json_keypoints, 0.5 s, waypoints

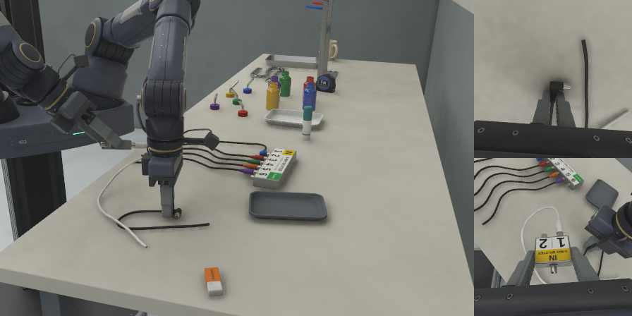R 467 36 125, 21 66 -72, 95 3 30, 54. L 609 95 14, 0 0 -100, 80 -60 0, 9. Camera 1427 -300 483, -77 52 -37, 56 83 2
{"right": {"points": [441.8, -43.2, 211.4, 431.7, 34.8, 113.5, 502.2, 36.9, 135.8]}, "left": {"points": [608.5, 94.8, 134.1, 620.5, 86.3, 14.1, 597.2, 103.7, 14.0]}}

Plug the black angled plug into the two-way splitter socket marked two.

{"right": {"points": [462.8, -41.7, 212.2, 457.7, 36.3, 115.6, 519.0, 38.1, 135.3]}, "left": {"points": [593.9, 155.4, 168.3, 605.4, 145.9, 48.8, 591.0, 159.8, 48.0]}}
